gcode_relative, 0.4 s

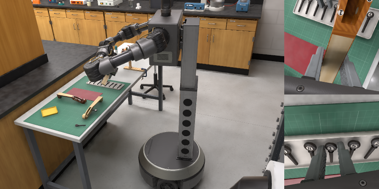R 559 -82 822, 0 42 -91, -100 -1 0, 21. L 459 78 953, 37 -42 -83, -91 1 -42, 27. Base. Camera -165 1629 1759, 20 -84 -51, -98 -21 -4

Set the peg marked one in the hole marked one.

T1 G91 G1 X0.0 Y0.6 Z6.0 A0.0 B0.0 C0.0 S15.2
T2 G91 G1 X0.0 Y0.0 Z0.0 A0.0 B0.0 C0.0 S0.0
